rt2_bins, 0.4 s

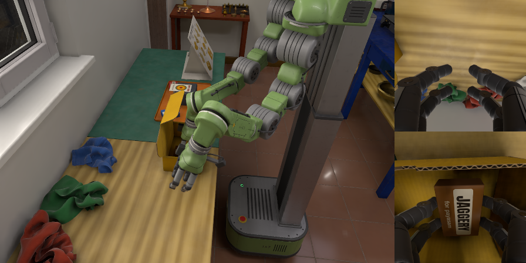R 450 250 52, 16 -1 -99, 2 100 -1, 58, tips 18 -37 146, 18 37 147, -18 37 147, -18 -37 146. L 427 568 223, 36 0 -93, 0 100 0, 23, tips 19 20 147, 18 -20 146, -18 -20 147, -18 20 146. Base. Camera 327 1149 877, 7 -78 -62, -99 -10 2

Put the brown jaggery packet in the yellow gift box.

0 128 128 114 128 128 128 169 128 128 128 128 128 128 128 128 128 128 128 128 128 128 128 128 128 128 207 128 128 128 128 128 128 128 128 128 128 128 128 128 128 128
